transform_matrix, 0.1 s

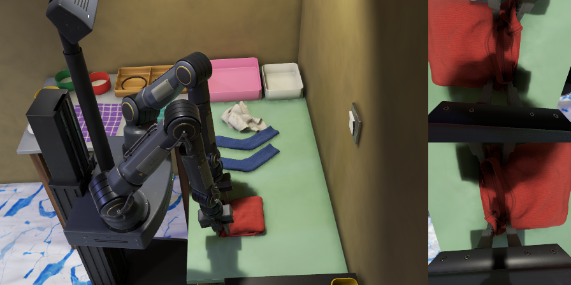R 372 -108 19, 18 11 -98, 97 13 19, 24. L 357 18 18, 17 -6 -98, -98 -13 -16, 24. Base. Camera 527 -1093 1368, -12 72 -68, 99 11 -6
right matrix: -0.147 0.973 0.180 0.372 0.985 0.128 0.114 -0.108 0.088 0.194 -0.977 0.019; gripper: 0.024
left matrix: 0.116 -0.978 0.173 0.357 -0.990 -0.128 -0.058 0.018 0.079 -0.165 -0.983 0.018; gripper: 0.024
base: 0.000 0.000 0.000

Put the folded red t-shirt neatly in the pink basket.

right matrix: -0.149 0.968 0.201 0.374 0.986 0.128 0.111 -0.107 0.081 0.215 -0.973 0.018; gripper: 0.020
left matrix: 0.114 -0.975 0.193 0.360 -0.990 -0.127 -0.054 0.018 0.077 -0.185 -0.980 0.017; gripper: 0.019
